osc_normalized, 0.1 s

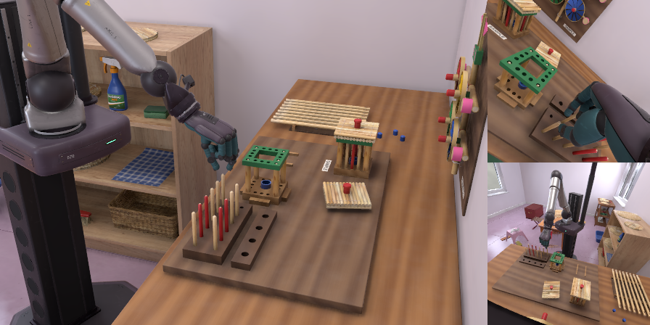R 500 140 145, 8 4 -100, 88 46 9, 6, tips 15 31 124, 15 62 126, 6 43 74, -10 40 66, -22 39 59. Base. Camera 1224 -633 684, -58 68 -45, 76 65 0

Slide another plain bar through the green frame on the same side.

[0.001, 0.001, -0.021, 0.000, 0.000, 0.000, 0.86, 0.000, 0.000, 0.000, 0.000, 0.000, 0.000, 0.000, 0.000, 0.000, 0.000, 0.000, 0.000, 0.000, 0.000, 0.000, 0.000, 0.000, 0.000]
